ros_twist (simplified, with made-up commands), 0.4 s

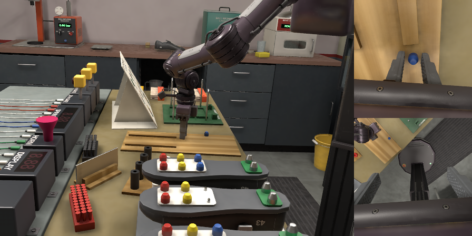R 376 23 589, 0 0 -100, 0 -100 0, 110. L 427 260 20, 0 1 -100, 43 -90 0, 26. Base. Camera -238 1269 487, 54 -78 -32, -81 -58 5

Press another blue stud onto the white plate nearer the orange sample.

right_twist: {linear: {x: 0.000, y: 0.000, z: 0.000}, angular: {x: 0.00, y: 0.00, z: 0.00}}
right_gripper: {position: 0.110}
left_twist: {linear: {x: 0.000, y: 0.000, z: 0.000}, angular: {x: 0.00, y: 0.00, z: 0.00}}
left_gripper: {position: 0.000}
cmd_vel: {linear: {x: 0.000, y: 0.000}, angular: {z: 0.000}}
